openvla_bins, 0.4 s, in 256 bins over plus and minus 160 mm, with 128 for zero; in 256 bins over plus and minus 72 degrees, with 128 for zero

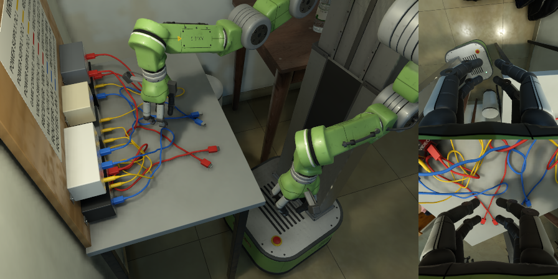R -135 -67 935, -1 62 78, 25 -76 61, 28, tips 19 -22 147, 18 22 147, -18 22 147, -18 -22 147. L 215 173 878, -1 62 78, -98 15 -13, 20, tips 18 18 147, 18 -18 147, -18 -18 147, -18 18 147. Base. Camera 841, 0 -63 -78

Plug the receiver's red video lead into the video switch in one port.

199 163 164 128 107 102 56 128 128 128 128 128 128 128 128 128 128 128 128 128 128 128 128 128 128 40 128 128 128 128 128 128 128 128 128 128 128 128 128 128 128
